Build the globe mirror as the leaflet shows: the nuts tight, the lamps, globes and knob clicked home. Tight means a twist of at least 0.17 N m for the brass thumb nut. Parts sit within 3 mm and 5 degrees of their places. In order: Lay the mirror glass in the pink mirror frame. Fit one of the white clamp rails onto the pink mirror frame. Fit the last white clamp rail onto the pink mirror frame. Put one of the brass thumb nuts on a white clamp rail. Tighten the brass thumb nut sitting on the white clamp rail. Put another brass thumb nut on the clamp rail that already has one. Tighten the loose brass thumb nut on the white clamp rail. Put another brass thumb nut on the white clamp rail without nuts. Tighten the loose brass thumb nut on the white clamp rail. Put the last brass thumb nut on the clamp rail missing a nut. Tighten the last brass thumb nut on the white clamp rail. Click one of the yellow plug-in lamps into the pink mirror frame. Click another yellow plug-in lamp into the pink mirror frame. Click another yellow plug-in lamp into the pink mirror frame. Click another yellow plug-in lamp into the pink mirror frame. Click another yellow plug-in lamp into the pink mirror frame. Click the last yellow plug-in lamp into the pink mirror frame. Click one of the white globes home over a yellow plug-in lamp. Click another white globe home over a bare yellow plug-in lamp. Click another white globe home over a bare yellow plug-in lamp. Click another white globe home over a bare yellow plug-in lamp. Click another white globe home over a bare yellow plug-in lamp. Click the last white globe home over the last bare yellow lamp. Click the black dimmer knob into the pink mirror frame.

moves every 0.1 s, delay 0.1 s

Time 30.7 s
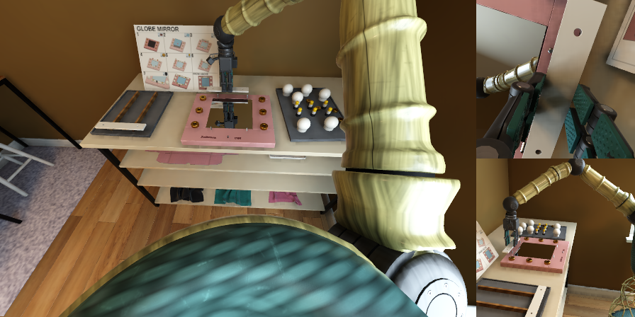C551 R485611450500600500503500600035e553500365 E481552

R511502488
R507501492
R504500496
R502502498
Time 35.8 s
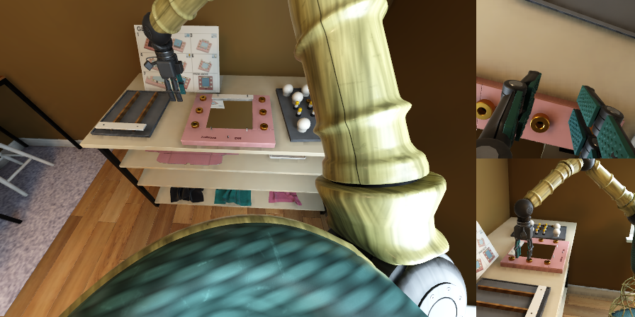C551 R426602417500600500505500600045e514491353 E481552

R449500477
R449500476e465509492
R450500477e466511492
R450499477e465511490
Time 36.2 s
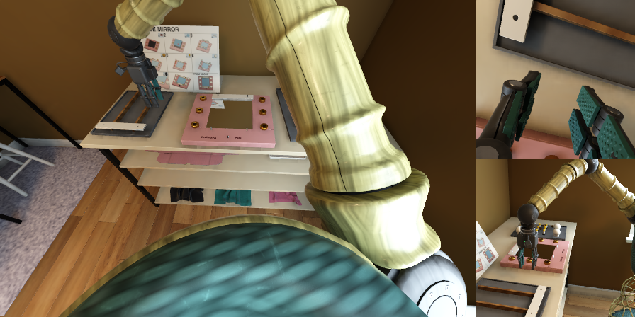C551 R407602408500600500505500600045e502494350 E481552

R450500477500501500500e464512488
R449500476e463514488
R451501478
R454503479
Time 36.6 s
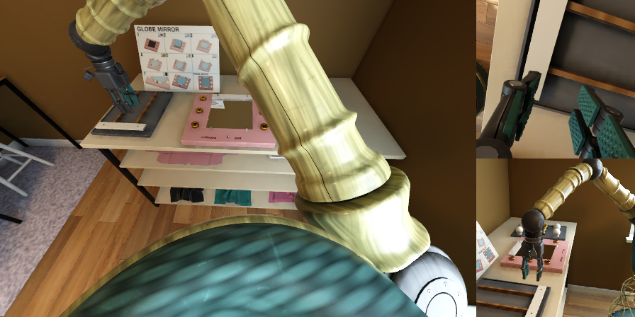C551 R382602397501600500506500600045e482502344 E481552

R463507483
R474508488
R487506494
hold
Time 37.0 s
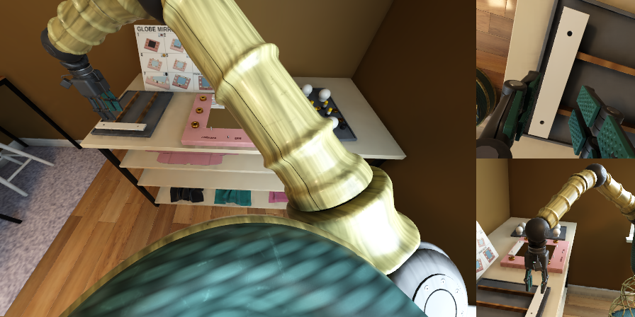C551 R370605391501600500506500600045e473507341 E481552

hold
hold
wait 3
R501500501
hold
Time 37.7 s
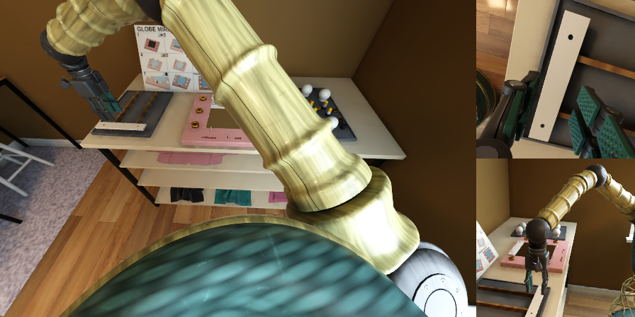C551 R370605391500600500506500600045e473507341 E481552

hold
hold
R501512499
R502524500
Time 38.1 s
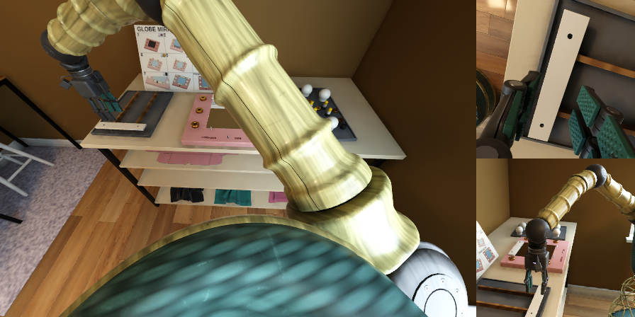C551 R370606391500600500506500600045e473508341 E481552

R502530500e502514511
R501527500e505517516
R501519500e504513512
R501510500
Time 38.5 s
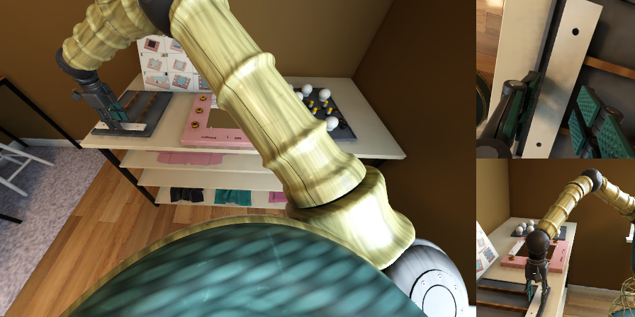C551 R371617391500600500506500600045e473513345 E481552

R500503499
hold
R500500500500500500460
R500500500500500500460
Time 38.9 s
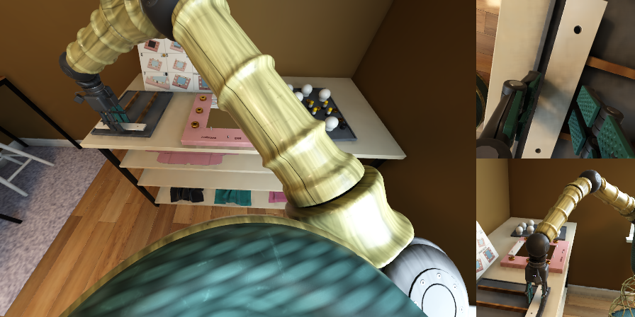C551 R371619391500600500506500600045e473515347 E481552

R500500500500500500460
R500500500500500500465
R500498500
R500486499
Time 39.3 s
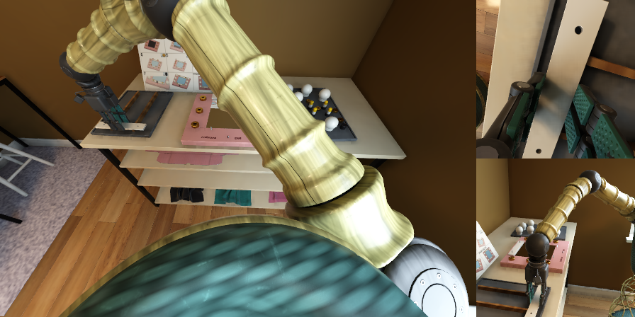C551 R371619391500600500506500600035e473515347 E481552

R502473500
R515466501
R529469503
R543480505
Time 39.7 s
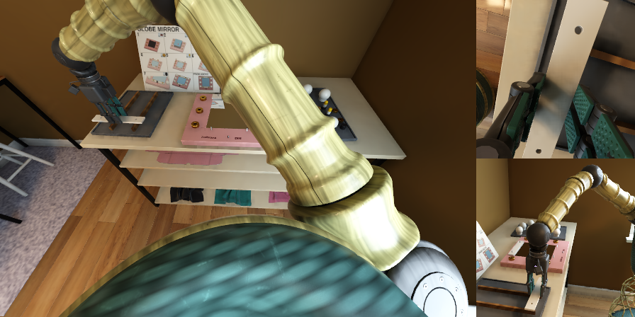C551 R376608392500600501506499600035e477509345 E481552

R552493506
R555500506e545476509
R556500506
R556500506500499500500
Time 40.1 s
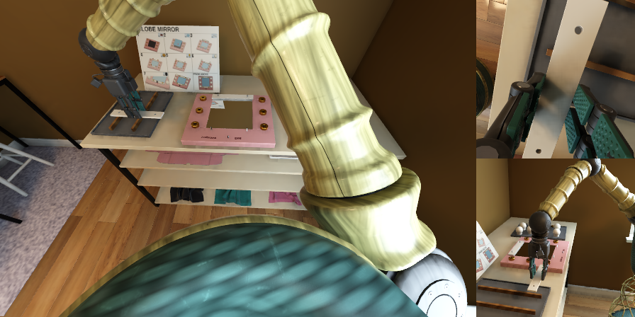C551 R401605395500600500506500600035e499494348 E481552

R555499506
R555500507
R554500506
R555500506e543489503
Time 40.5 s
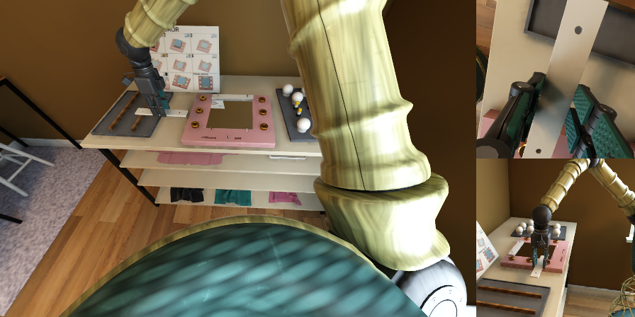C551 R422605397499600501505499600035e513487349 E481552

R555499506
R555499507
R555499506500499499500
R555500506
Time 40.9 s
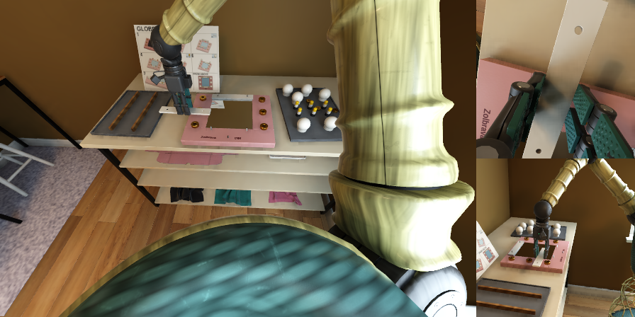C551 R449605400499600501505499600035e537481349 E481552

R554501506e544496499
R553503507e543499500
R550507506e537500499
R537512504e525502500
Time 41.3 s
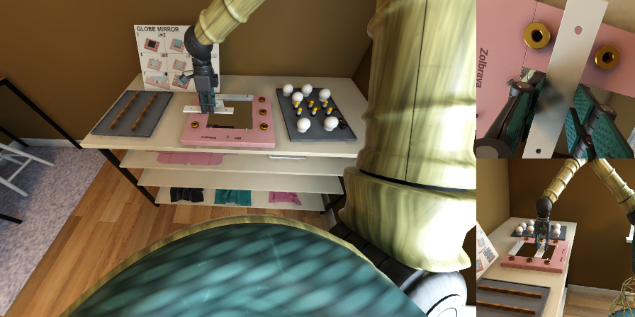C551 R469606403499600501504499600035e551480348 E481552

R524514502e513503502
R511509501e504502502
Re500500501
hold
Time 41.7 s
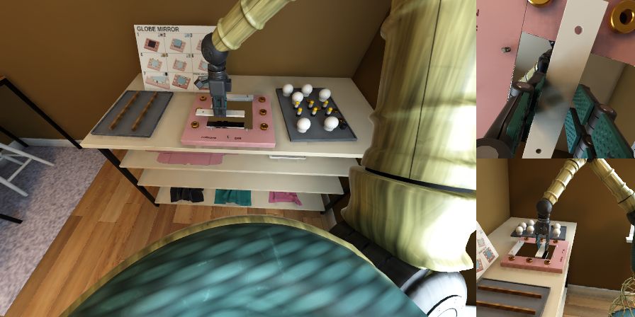C551 R479611403500600500504500600035e559481349 E481552

R499499500
hold
hold
R507501486499499500500
R515502472
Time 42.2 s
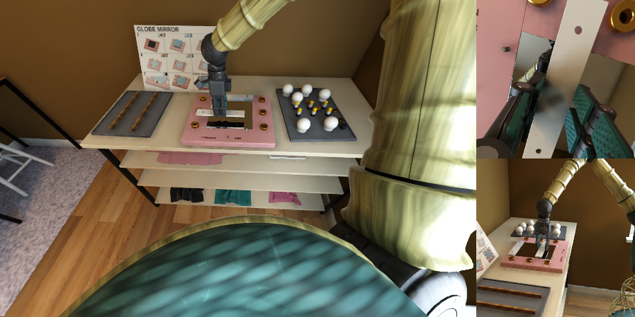C551 R479611403500600500504500600035e560480348 E481552

R518502466499500500500
R517502467499500500500
R513503475
R509501483
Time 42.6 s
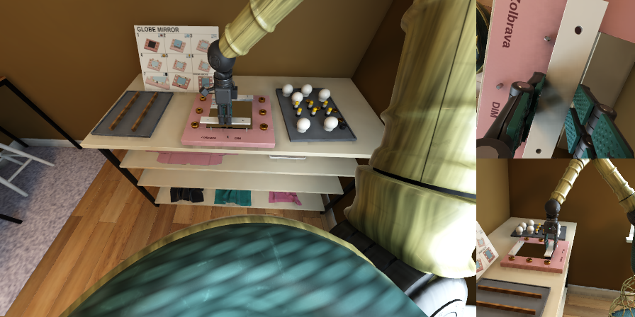C551 R486612389500600500504500600035e565475342 E481552

R504501491
R502502495
R501503498
R500505500
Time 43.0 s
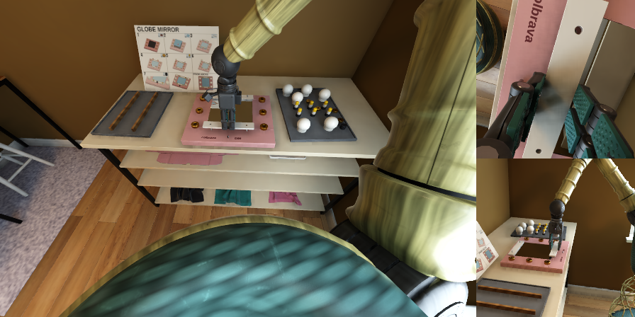C551 R488613386500600499504501600035e565474341 E481552

R500507500
R500508500
R500510500
R499510500
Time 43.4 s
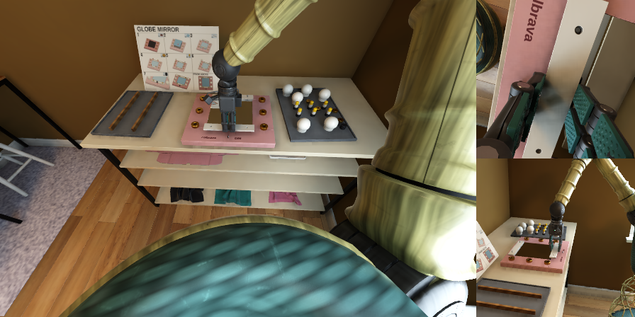C551 R488616386500600499504501600035e564475342 E481552

R499506500
hold
R500501500
hold
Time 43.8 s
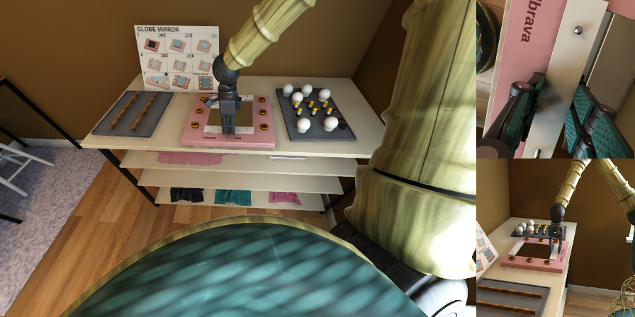C551 R488618386500600499504501600035e562476343 E481552

R500501500500500500513
hold
hold
hold
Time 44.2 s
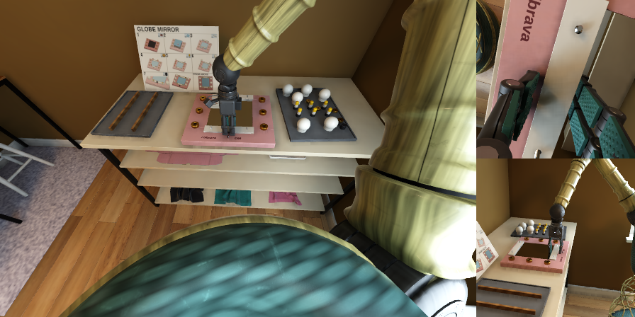C551 R488619386500600499504501600048e562476343 E481552

R500497500
R500487500e510498495
R501474500
R507463503
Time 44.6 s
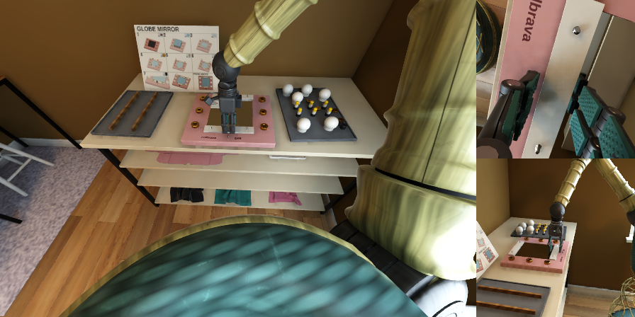C551 R488615386500600499504501600048e564475342 E481552

R515460508500500500486
R529474517
R541491524500501500500e536508497
R547500528e537512500
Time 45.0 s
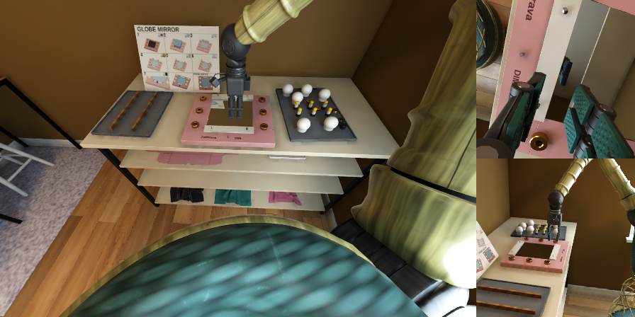C551 R498601391500600499504501600034e576472336 E481552

R548501528e534512499
R547500527500501499500e531512498
R546500526e530512498
R547500527501501499500e529512498
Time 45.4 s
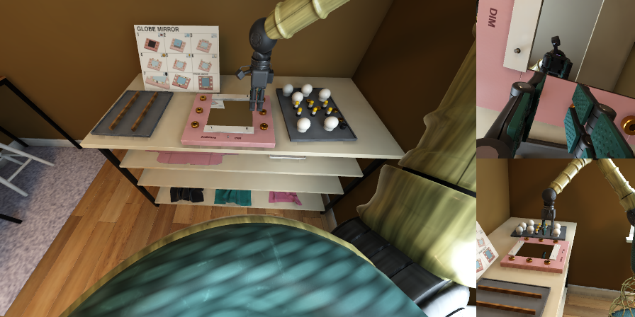C551 R518601403499600499506501600034e592478335 E481552

R547500528501501499500e527513498
R547500527
R547500527500501499500
R547500527
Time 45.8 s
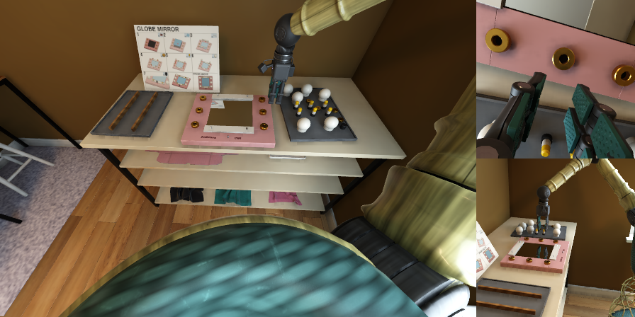C551 R541601416499600499507501600034e607485334 E481552

R546500527501501499500e522515500
R547500527501501499500
R547501527501501500500
R546501527
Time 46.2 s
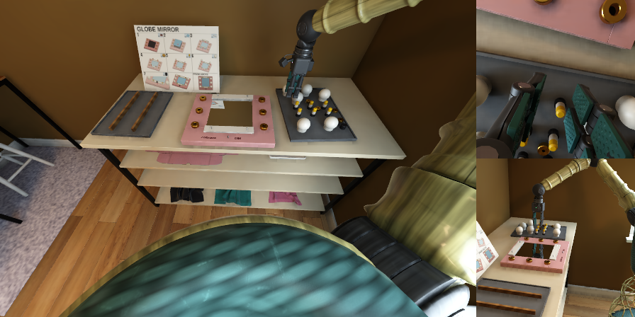C551 R561602428499600499508501600034e616493334 E481552

R545500527501501499500e514516503
R545502526e513517505
R543506524500501499500e511517506
R533509519e507515507
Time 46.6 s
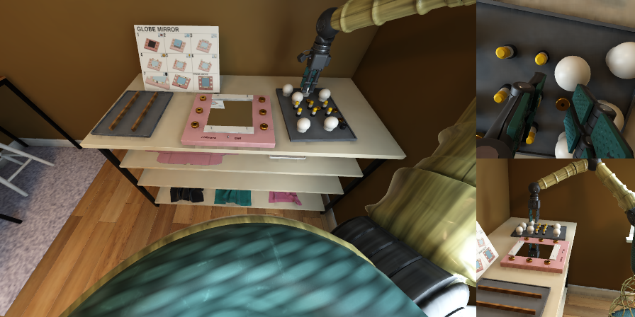C551 R579603439499600500509500600034e621498335 E481552

R522511513
R510507507
hold
hold
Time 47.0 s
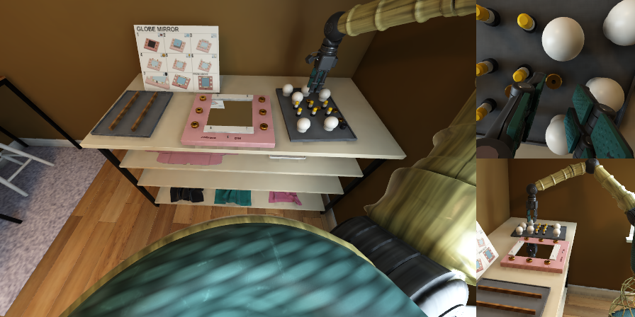C551 R587606444500600499509501600034e623504338 E481552

hold
hold
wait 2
R498499499
hold
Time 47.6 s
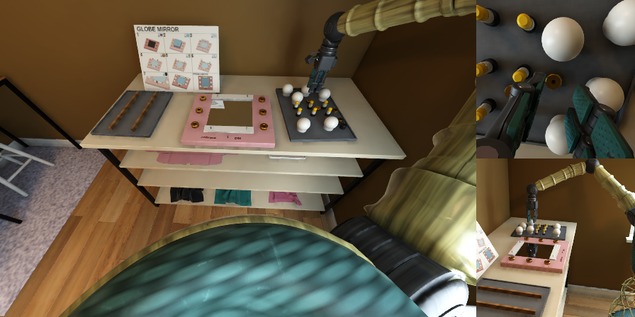C551 R587606444500600500509500600034e623503338 E481552

hold
hold
R499508499
R498518498
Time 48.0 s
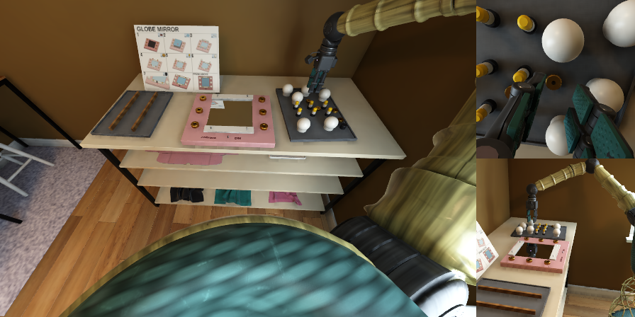C551 R587606443500600500509500600034e623503338 E481552

R498526497
R498527498
R499525498
R499520499
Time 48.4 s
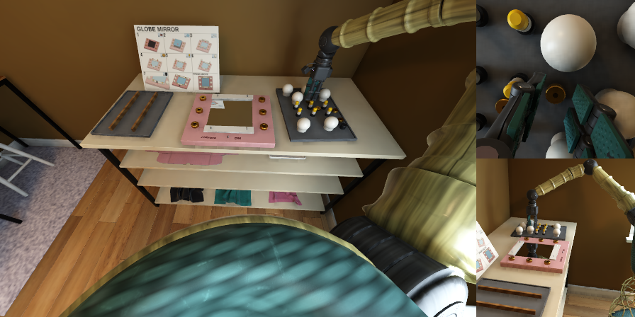C551 R586619442500600500510500600034e622507341 E481552

R500512499e503507503
R500505500
R499501500
hold
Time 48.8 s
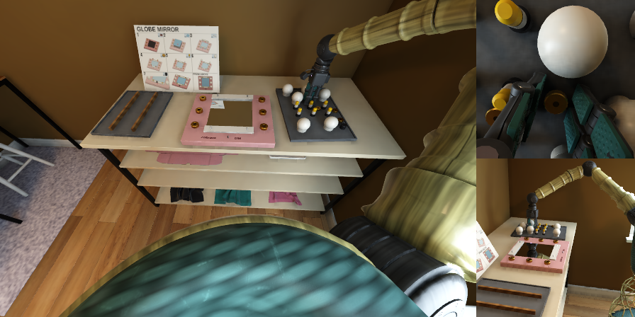C551 R586623442500600500509500600034e623509342 E481552

hold
R500499499501500500466
hold
hold
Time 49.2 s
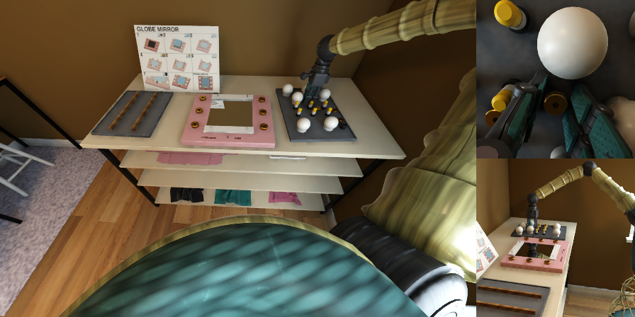C551 R586623442500600500509500600023e623509342 E481552

hold
R499497500
R499486500
R499473499
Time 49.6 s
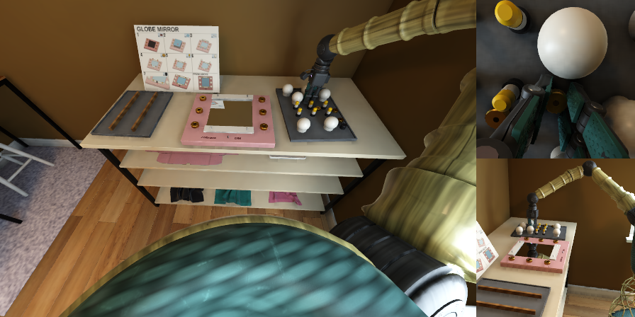C551 R586622442500600500509500600019e623508342 E481552

R496461499
R490456499e496485490
R473466501499499500500e488486499
R457482502499497500500e478488509
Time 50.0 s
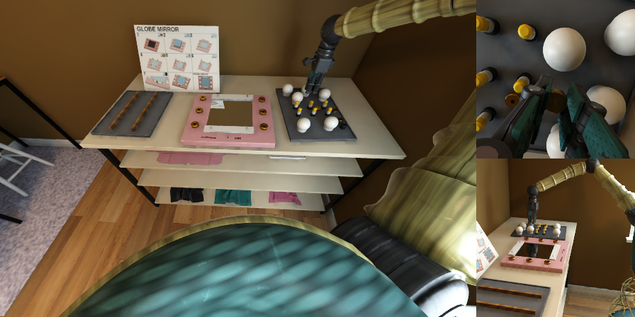C551 R583605443500600501509499600019e623502338 E481552

R448494502499497499500e472490515
R446498501500497500500e471492515
R446499501501497501500e470492515
R446499502501497501500e470494515
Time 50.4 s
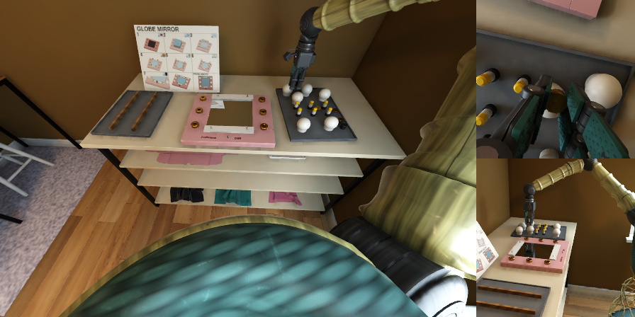C551 R558603443500600500504500600019e608497345 E481552

R446499502500497500500e469495516
R446499502500497501500
R446499501500497501500
R447499501500497500500
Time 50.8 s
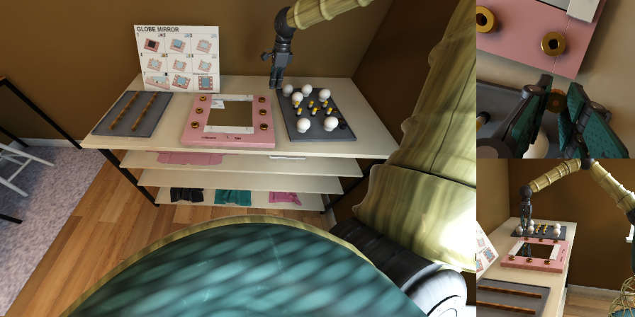C551 R535603444500600500500500600019e593495352 E481552

R446499502500497500500
R447499502501496501500e467502513
R447499501501496501500e468503512
R447499501500497501500e466503512
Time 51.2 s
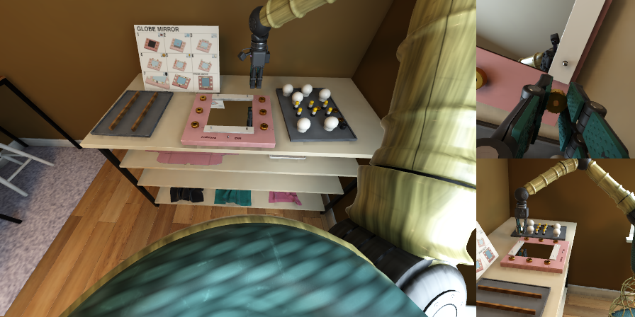C551 R511603445500600500494500600019e578494357 E481552

R446499502500497500500e463503512
R446499502500497500500e462504511
R447499502500497500500e463506510
R448500502501497501500
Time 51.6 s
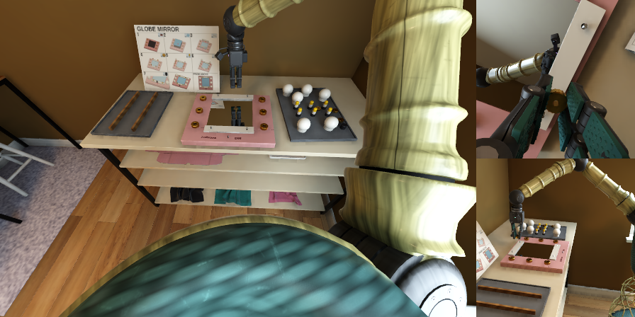C551 R491603446500600500490500600019e565496361 E481552

R450506501501497501500
R454511501
R465516501500499500500
R479518501
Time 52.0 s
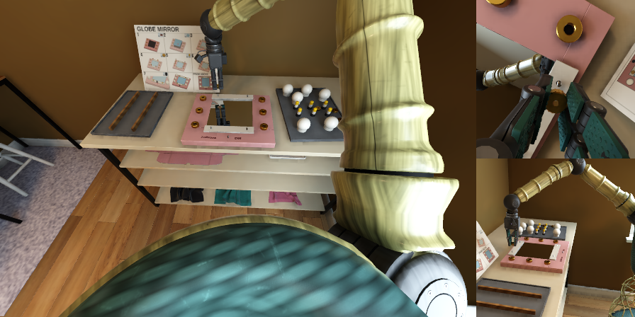C551 R469607446501600500487500599019e545501366 E481552

R491511500
R498503500
hold
hold
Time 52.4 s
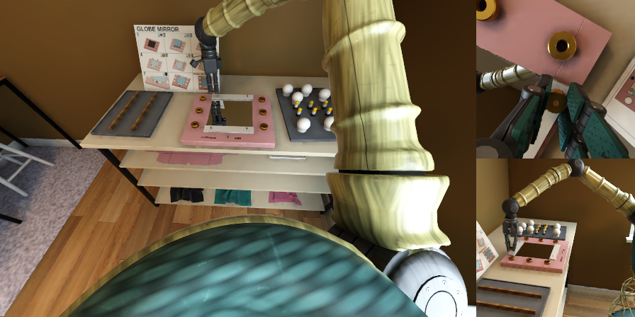C551 R466611446500600500487500599019e543503367 E481552

hold
hold
hold
R501499500
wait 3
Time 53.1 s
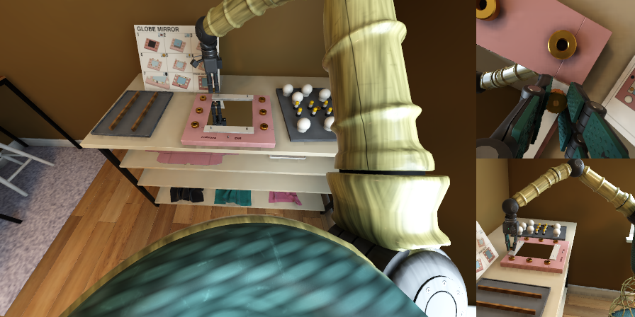C551 R467610446500600500487500599019e543503367 E481552

R507502500
R513504501
R512503502
R507502501
